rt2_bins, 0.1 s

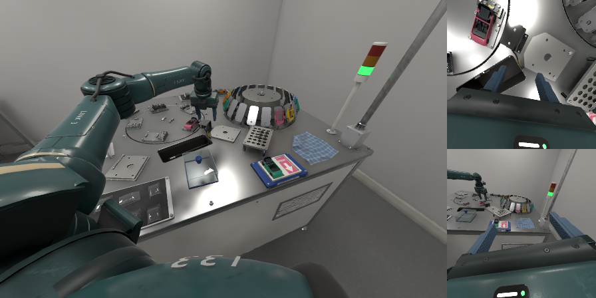R 339 -335 325, 76 65 -7, 62 -68 39, 110. L 618 413 108, 21 9 -97, 34 -94 -1, 62. Base. Head 29 40. Camera 104 41 444, 67 37 -64, 48 -88 0

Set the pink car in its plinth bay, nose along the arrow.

0 128 128 128 128 128 128 0 132 146 127 132 120 121 112 128 128 128 128 128
